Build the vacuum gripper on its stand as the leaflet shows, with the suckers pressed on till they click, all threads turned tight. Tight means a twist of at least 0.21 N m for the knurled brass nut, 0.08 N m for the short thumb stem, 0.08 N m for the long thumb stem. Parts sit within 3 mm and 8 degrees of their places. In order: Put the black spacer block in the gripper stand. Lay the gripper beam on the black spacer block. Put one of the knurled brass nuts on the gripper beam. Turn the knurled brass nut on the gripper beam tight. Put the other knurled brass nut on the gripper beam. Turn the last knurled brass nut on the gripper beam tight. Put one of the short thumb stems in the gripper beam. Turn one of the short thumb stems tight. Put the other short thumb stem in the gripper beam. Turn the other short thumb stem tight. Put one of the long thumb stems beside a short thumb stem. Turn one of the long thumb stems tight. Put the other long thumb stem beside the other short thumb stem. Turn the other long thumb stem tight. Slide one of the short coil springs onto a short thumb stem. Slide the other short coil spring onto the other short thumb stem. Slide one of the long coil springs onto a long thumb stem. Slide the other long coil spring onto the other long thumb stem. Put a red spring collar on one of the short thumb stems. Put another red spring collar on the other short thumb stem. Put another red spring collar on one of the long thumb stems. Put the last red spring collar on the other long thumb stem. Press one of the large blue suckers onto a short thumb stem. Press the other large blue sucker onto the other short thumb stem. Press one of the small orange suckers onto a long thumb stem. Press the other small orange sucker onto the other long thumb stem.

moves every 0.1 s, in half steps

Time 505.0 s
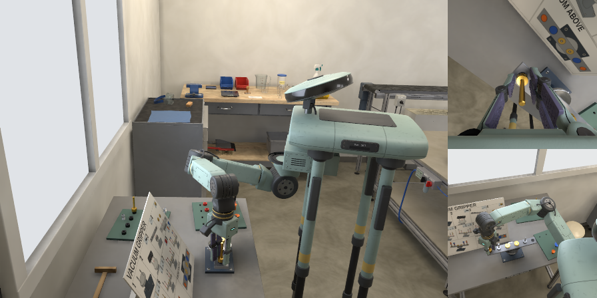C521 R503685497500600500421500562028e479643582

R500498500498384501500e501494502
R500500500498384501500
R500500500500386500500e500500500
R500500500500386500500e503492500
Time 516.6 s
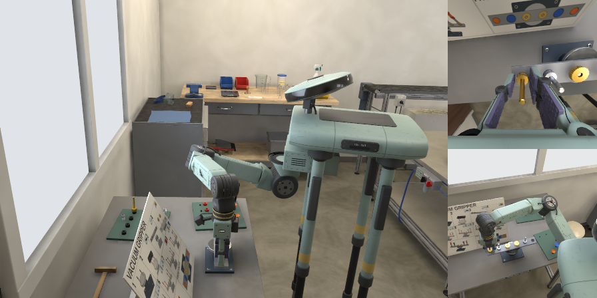C521 R503685497500600500497500600028e480639584

R500500500500394500500e491534489
R500500500500394500500
R500502500500392500500e500500500
R500502500500394500500
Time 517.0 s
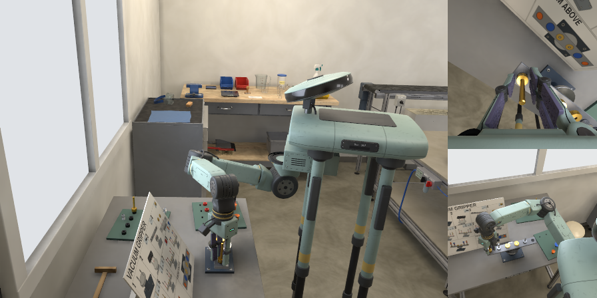C521 R503686497501600500435500576028e479644582

R500500500500394500500e500500500
R500500500500390500500e502496499
R500500500498394501500
R500498500498394501500e499506498
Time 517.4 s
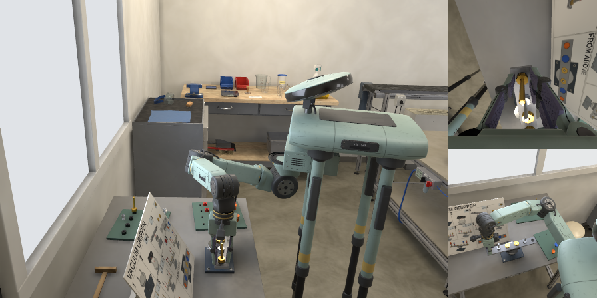C521 R503685497500600500400500500028e479643582

R500500500500392500500e501494502
R500500500501392502500
R500500500500394500500e499506498
R500500500500390500500e501496502
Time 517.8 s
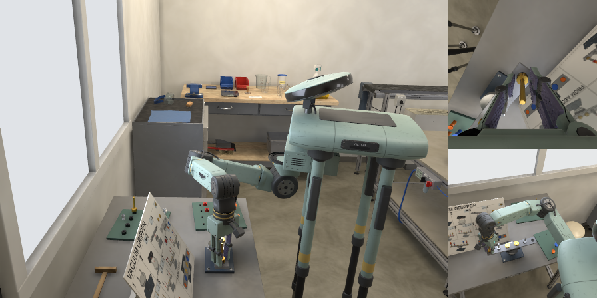C521 R503685497500600500429500430028e479644582

R500500500500392500500
R500500500500390500500e499504498
R500502500500400500472e501494502
R500500500500444500500
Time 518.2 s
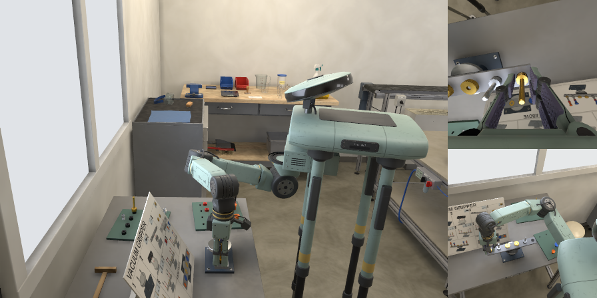C521 R503686497500600500493500400025e479643582

R501498502500492500500
R500500500500548500500
R500500500500586500500
R500500500500606500500
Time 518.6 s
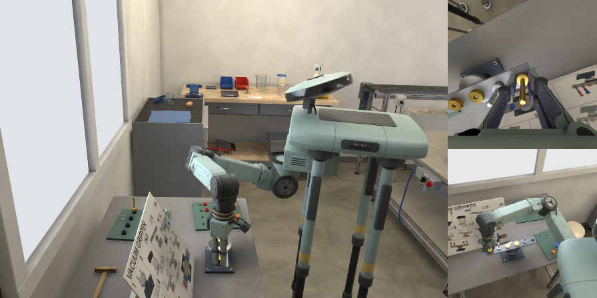C521 R503686497500600500456500410020e480640583

R499500498500608500500
R499500498500606500500
R499500498500608500500e506486501
R499500498500606500500e503494500
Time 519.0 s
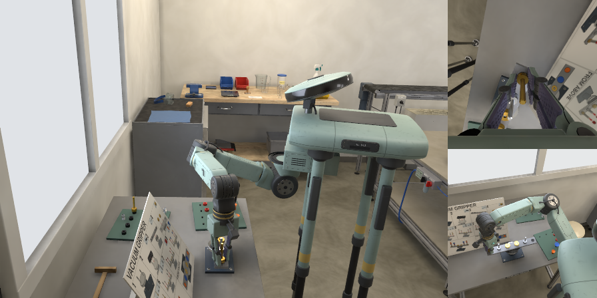C521 R503686497500600500406500466020e482635585

R499500498500608500500e503492500
R499500498500608500500e500500500
R499500498500606500500e501498502
R499500498500608500500e498508497
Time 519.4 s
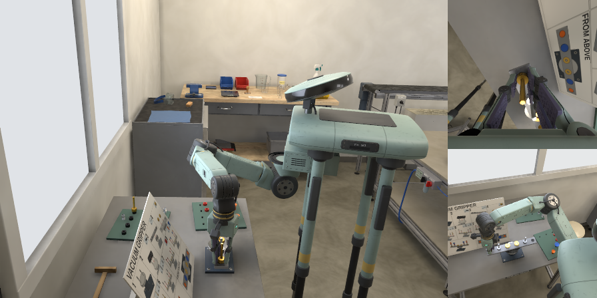C521 R503686497500600500409500541020e482634585

R499500498500608500500e498502501
R499500498500608500500e497506500
R499500498500606500500e500502500
R500500500500608500500
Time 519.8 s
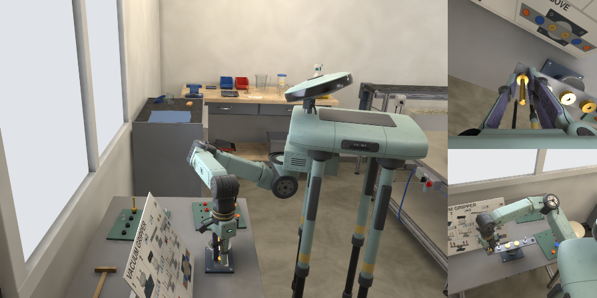C521 R503686497500600500464500593020e482635584

R500500500500600500500e500500500
R500500500500564500500e493516498
hold
R498500501500506500500
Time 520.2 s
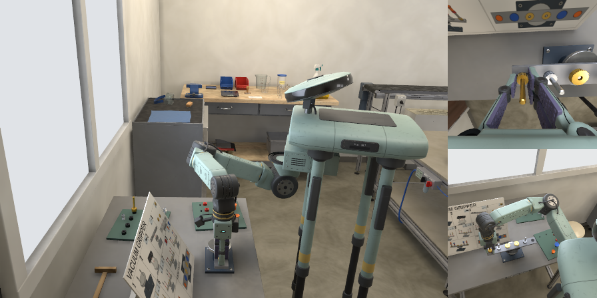C521 R503686497500600500501500600020e481636584

hold
hold
R500500500500516500500
R500500500500530500500
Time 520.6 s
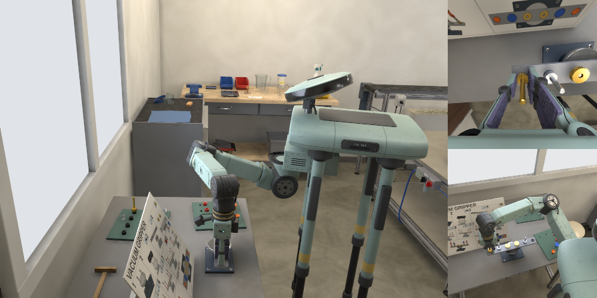C521 R503686497500600500505500600020e481636584

R500500500500524500500
hold
hold
R500500500500502500510
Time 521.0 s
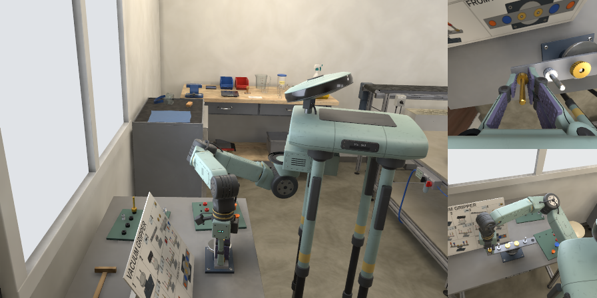C521 R503686497500600500515500599020e482635585

hold
hold
hold
hold
hold
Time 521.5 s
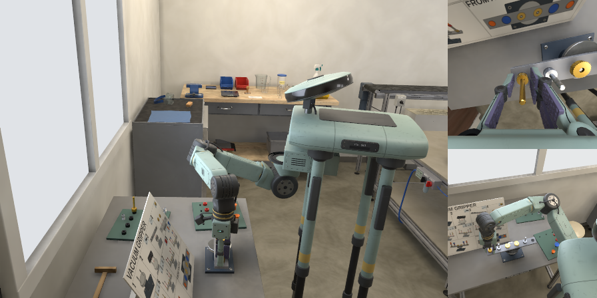C521 R503686497500600500516500599030e482634585

R500488500
R500472500
R500450500
R498434501500498500504
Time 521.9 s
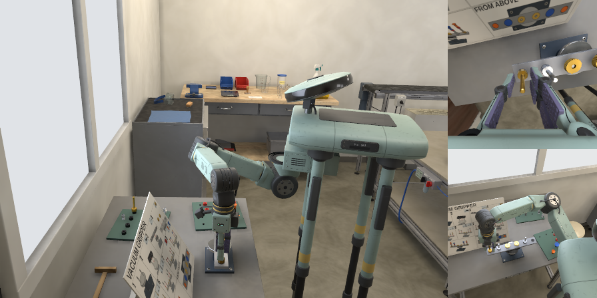C521 R503678497500600500516500599030e483632585

R489432506
R476438514e507482509
R451442534e501488530
R431450555500496500500e496494549
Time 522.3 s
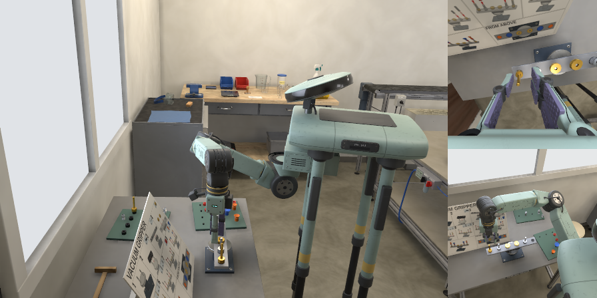C521 R496665502500600500515500599034e485628587

R416460577501484502500e491502569
R412474591501468502500
R412488598501452502500
R419500601500440500500
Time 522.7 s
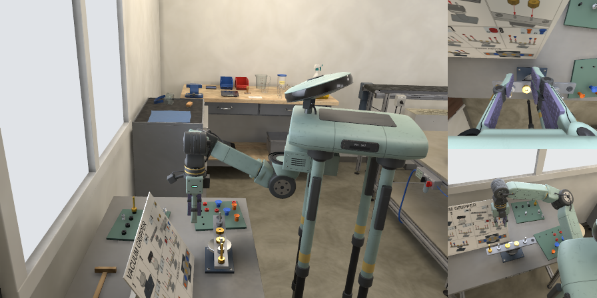C521 R477660521500600499488501599034e482630604

R422508604502434499500e497524587
R423514605503434500500e505520586
R424518607501432502500e514508588
R427520604501432502500e519508585
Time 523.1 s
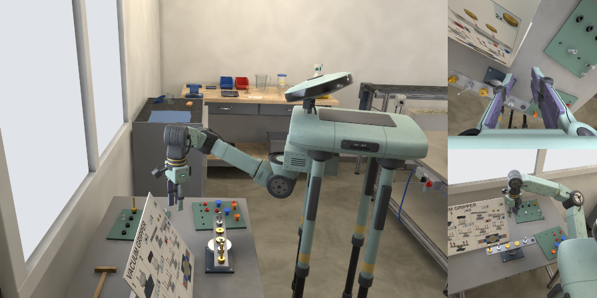C521 R461663543500600499443501582034e483635622

R428524606501432502500e524506581
R428526606501432502500e522514572
R427528607501432502500e526504564
R427528604500432500500e521514555
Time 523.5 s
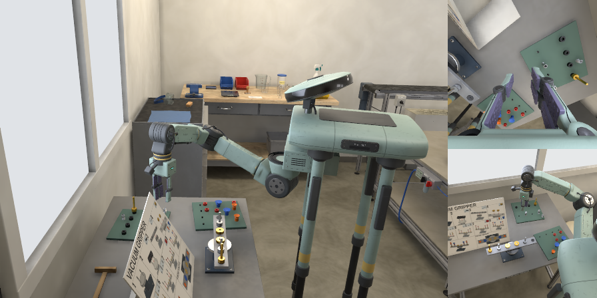C521 R446669565500600500411500546034e487637638

R426528603500432500500e520512548
R422530601501432502500e517510537
R419530598501432502500e507518525
R418530596501432502500e505510516
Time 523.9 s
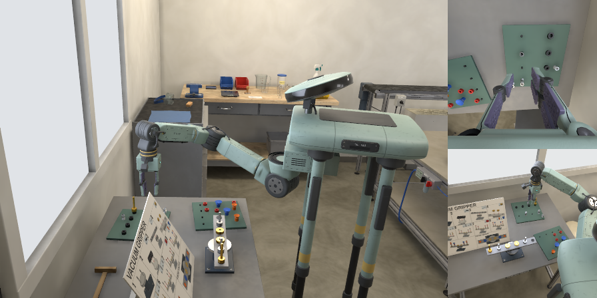C521 R429675586501600499400501499034e491640646

R416532587501432502500e501506504
R419528578501432502500
R428530557501434502500
R442532539501442502500
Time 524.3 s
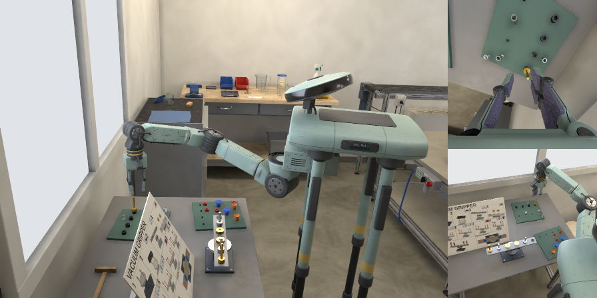C521 R414682601501600499411501454034e489643645

R465530517501458502500
R482522507501474502500
R494514499
R499506498500496503500
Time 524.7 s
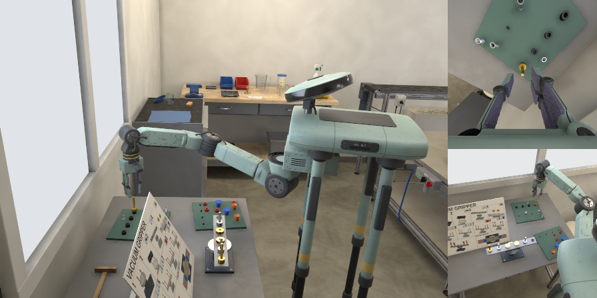C521 R410686603501600500420501440034e487646644

hold
hold
hold
R500510500
R500522500
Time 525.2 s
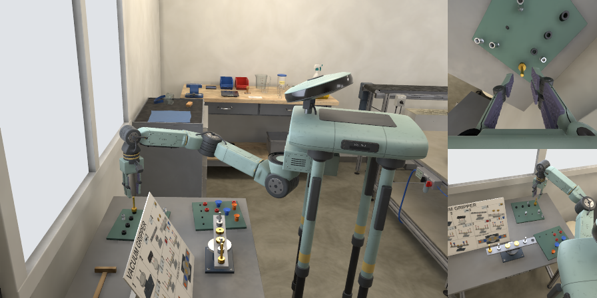C521 R410686602500600500420500439034e487647645

R502536499
R502546499
R500552500
R500552500
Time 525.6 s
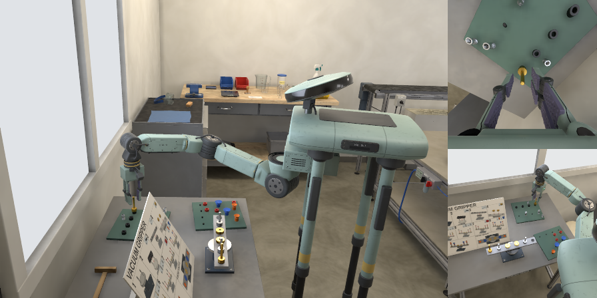C521 R410695602500600500420500440034e487651647

R500546500
R500540500
R500530500
R500520500
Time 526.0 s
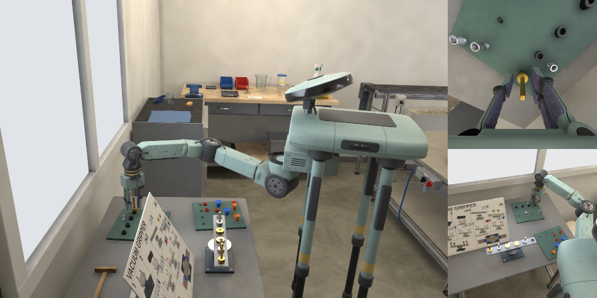C521 R410704602500600500420500440034e487655648

R500508500
hold
hold
R500500500502500499466
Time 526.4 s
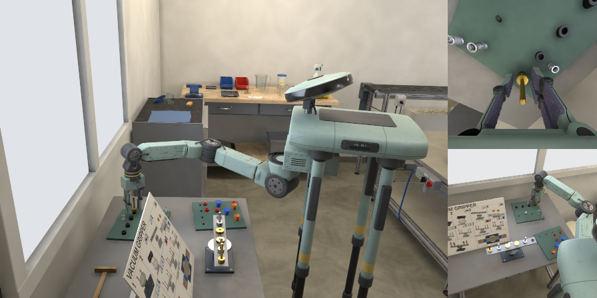C521 R410705602500600500420500440034e487656648

hold
hold
hold
hold
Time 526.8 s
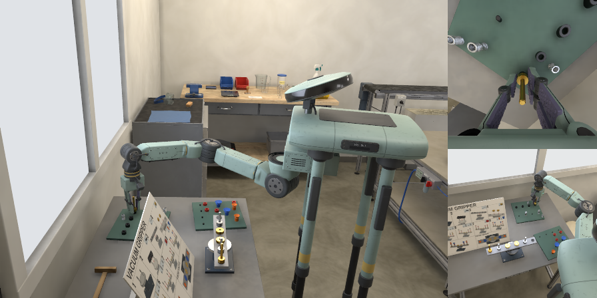C521 R410705602500600500420501440020e487656648

hold
hold
hold
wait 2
R500488500
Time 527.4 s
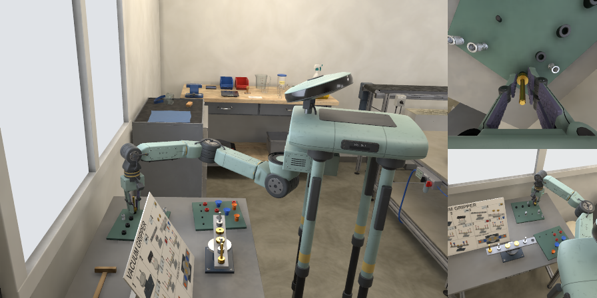C521 R410705602501600500420501440020e487656648

R502474499
R506458498498494501500
R517448492500484500500
R542444482500464500500
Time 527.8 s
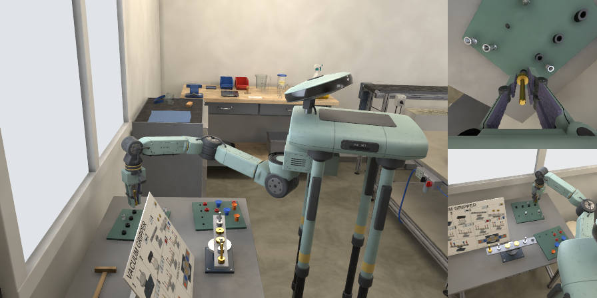C521 R413696601500600500425500433020e488652648

R566444470500446500500
R590448462500434500500e533456532
R606454454500428497500e535458531
R614462450500426497500e531474529
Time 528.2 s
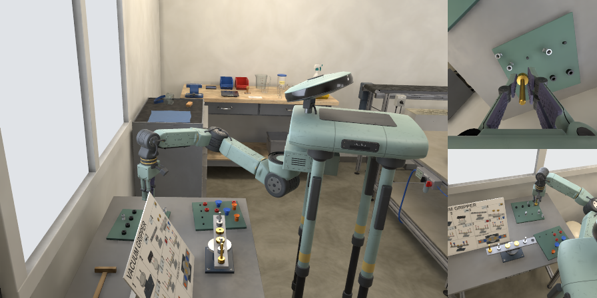C521 R432686593499600500464500407020e494644654

R615470449500424497500
R615472449500424497500
R617474448500424497500e520480512
R617478448500424497500e519472508
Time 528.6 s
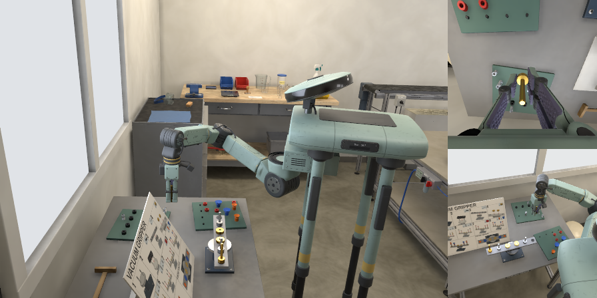C521 R453680584499600501511501401020e499641658

R620482448499424496500e511478501
R617484448499424496500e496496495
R617486448500424497500
R611490450500426497500
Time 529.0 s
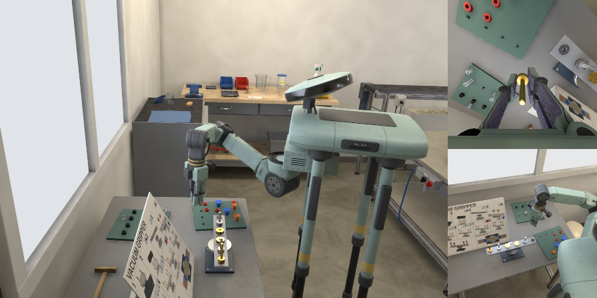C521 R480677572499600501567501425020e499639658

R608494452500424497500
R587498461499430498500
R567502469499436498500
R547506478500452497500
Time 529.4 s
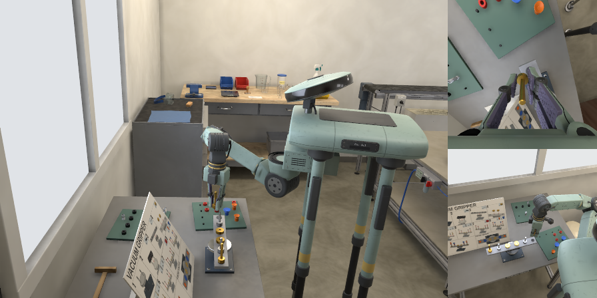C521 R497676565499600500594501465020e493642651

R527508486500472497500
R513504494499486498500
hold
R500500500
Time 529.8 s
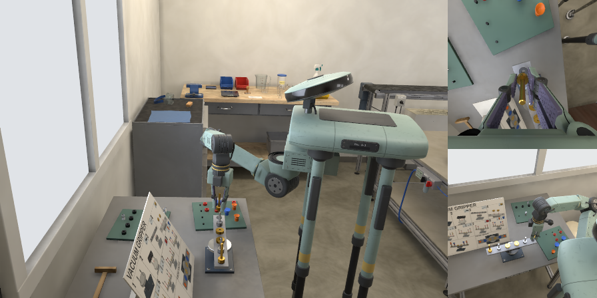C521 R500677564499600500597500474020e491644649

Re503494500
hold
hold
hold
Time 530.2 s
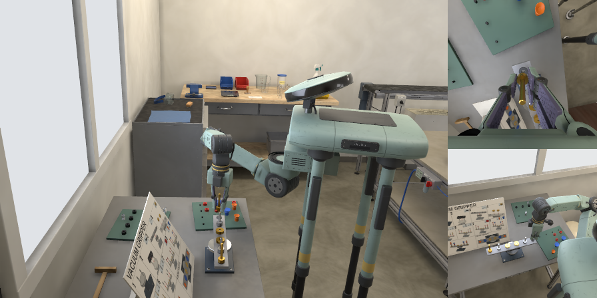C521 R500677563500600500596500474020e492643649

R502518499
R503536498
R503538498
R502528499
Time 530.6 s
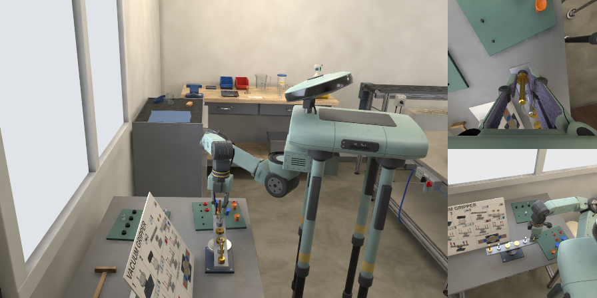C521 R500684563500600500596500474020e491646650

R500516500
R500506500
hold
hold
R500502500500546500500
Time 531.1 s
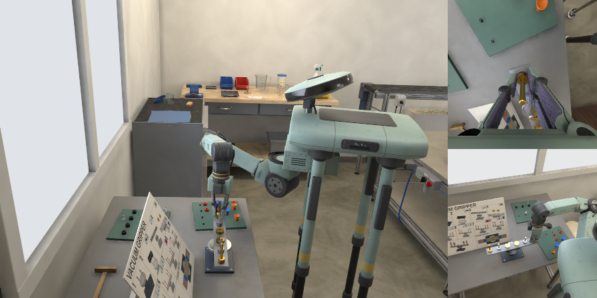C521 R500685563500600500596500474020e491647650

R500502500500592500500e531444513
R499502498500614500500
R499502498499618498500
R499502498499616498500e522464505
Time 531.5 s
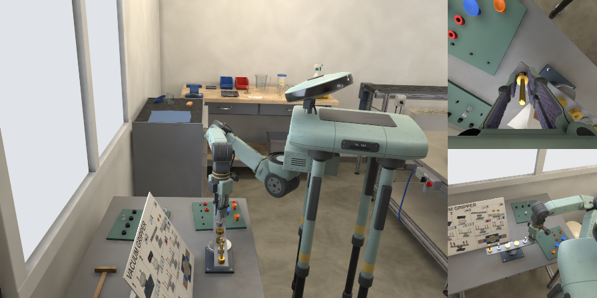C521 R500685563500600500555500416020e498635653

R499502498500618500500e504492502
R499502498500614500500e496506498
R499502498500618500500e500500500
R499502498500616500500e501498502
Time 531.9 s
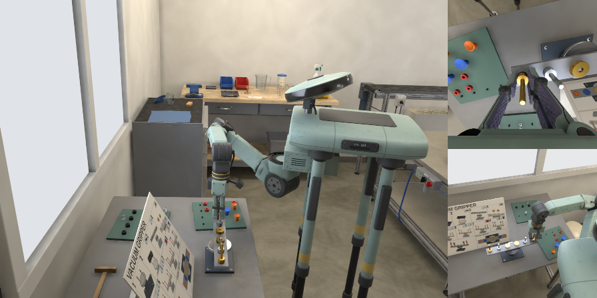C521 R500685563500600500475500403020e498633653

R499502498500618500500e497504500
R499502498500618500500e496508501
R499502498500614500500e498502501
R499502498500614500500e501498502
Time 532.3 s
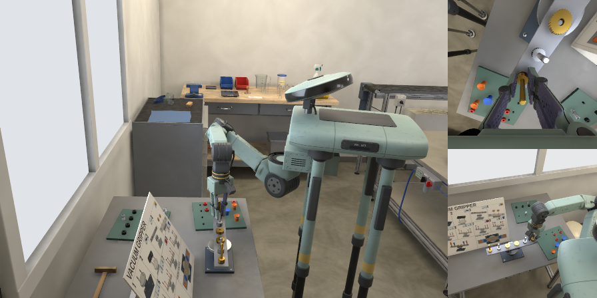C521 R500685563500600500411500455020e498634653

R499502498500616500500e498502501
R499502498500616500500e497504500
R499502498500618500500e498502501
R500502500500616500500e500500500
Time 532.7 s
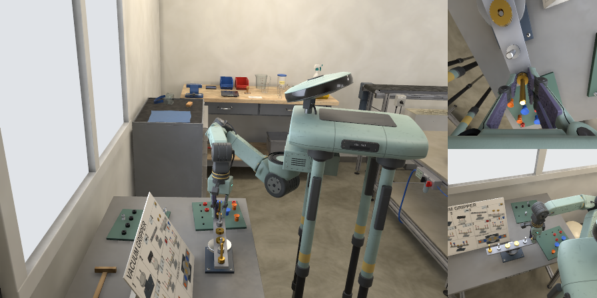C521 R500685563500600500406500535020e498634653

R500502500500616500500e497504500
R500502500500614500500e497506500
R500502500500618500500e500502500
R500502500500618500500e500500500
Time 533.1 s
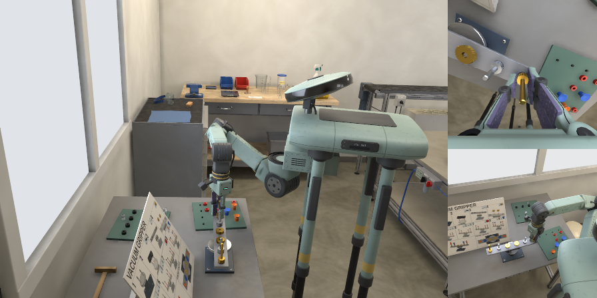C521 R500685563500600500464500593020e498634653

R500502500500614500500e497504500
R500502500500614500500e504494502
R500502500500614500500e507490502
R500502500500616500500e501498502
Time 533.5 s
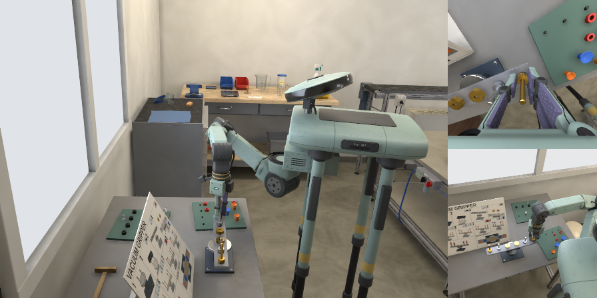C521 R500685563500600500545500589020e499633653

R500502500500608500500e508488501
R500502500500568500500
R500502500500528500500
hold
